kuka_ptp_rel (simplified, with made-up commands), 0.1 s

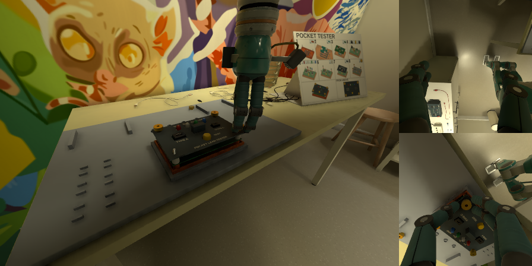R joints 79 88 -61 136 -94 79 104, 358 -255 77, -2 2 -100, -82 57 3, 22, tips 0 -20 145, 12 19 146, -12 19 147. L joints 67 131 -28 95 -55 105 -85, 338 506 387, 0 0 -100, 0 -100 0, 126, tips 0 75 145, 12 -74 147, -12 -74 147. Torso joints 398. Base. Head -31 31. Camera 175 -47 208, 73 -44 -51, -52 -86 0

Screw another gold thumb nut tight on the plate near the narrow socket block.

R: PTP_REL {A1 -0.06, A2 -0.34, A3 0.16, A4 -0.26, A5 0.23, A6 0.49, A7 -12.50}
R: GRIP(21.6)
L: PTP_REL {A1 0.00, A2 0.01, A3 0.07, A4 -0.01, A5 0.01, A6 0.04, A7 0.02}
